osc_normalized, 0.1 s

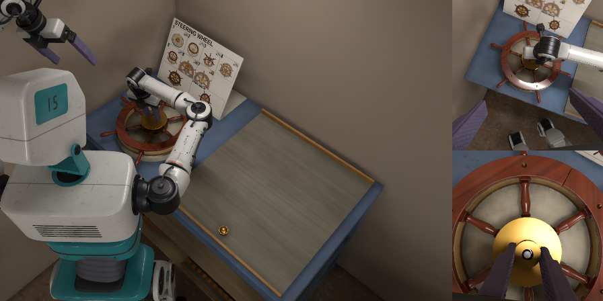R 578 -107 97, 17 -6 -98, -38 -93 -1, 37. L 417 51 529, 27 -25 -93, -23 -95 19, 128. Base. Camera -511 -426 1311, 60 1 -80, 2 -100 0

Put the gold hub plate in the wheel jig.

[0.001, 0.001, -0.013, 0.000, 0.000, 0.000, 0.99, 0.000, 0.000, 0.000, 0.000, 0.000, 0.000, -1.00, 0.000, 0.000, 0.000]
